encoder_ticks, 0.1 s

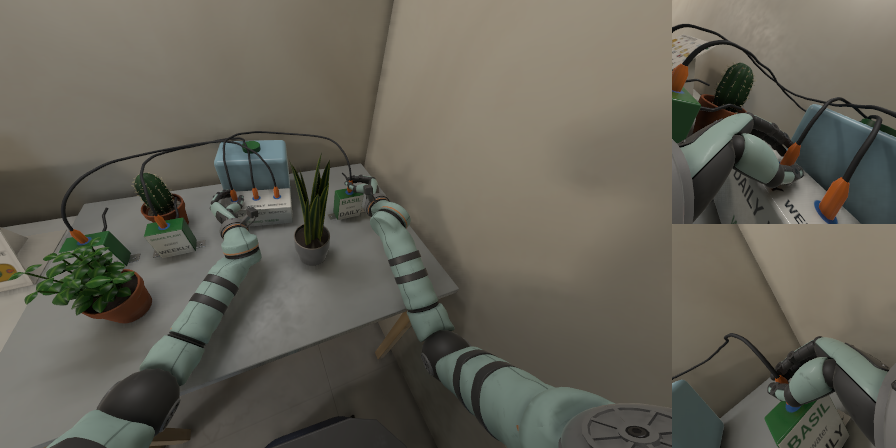R joints 36 13 5 94 13 -43 99, 703 -237 125, 77 59 -25, 62 -78 6, 4, tips 14 30 104, 20 45 105, 6 50 105. L joints 52 4 -20 63 -53 -53 171, 750 94 87, 92 -35 -16, -38 -90 -21, 22, tips 13 -22 105, 20 -56 106, 6 -57 105. Torso joints 163. Base. Head -16 34. Camera 199 -25 517, 65 -23 -73, -27 -96 6
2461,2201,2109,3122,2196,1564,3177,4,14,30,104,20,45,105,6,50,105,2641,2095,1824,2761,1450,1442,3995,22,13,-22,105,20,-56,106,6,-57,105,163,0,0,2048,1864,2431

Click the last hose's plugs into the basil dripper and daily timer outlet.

2461,2201,2108,3121,2196,1565,3177,5,13,29,103,20,50,105,6,52,105,2641,2095,1823,2759,1450,1442,3995,21,13,-21,105,20,-55,105,6,-57,105,163,0,0,2048,1864,2431
